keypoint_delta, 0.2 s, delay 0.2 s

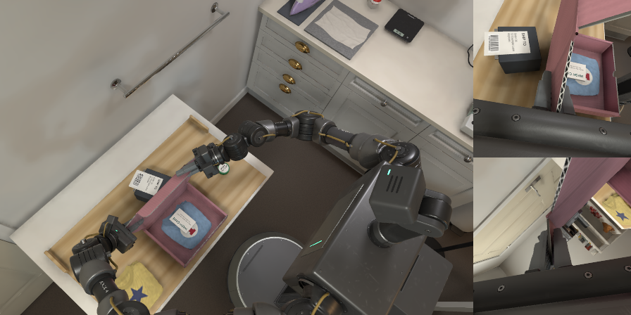R -73 1017 389, -87 27 -42, 42 85 -32, 7. L -211 1113 249, 49 61 62, 78 0 -62, 5. Base. Camera 2136, 10 91 41, 99 -11 0

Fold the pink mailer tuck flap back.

R508541493495434505475451519 L500500500503501497496501502
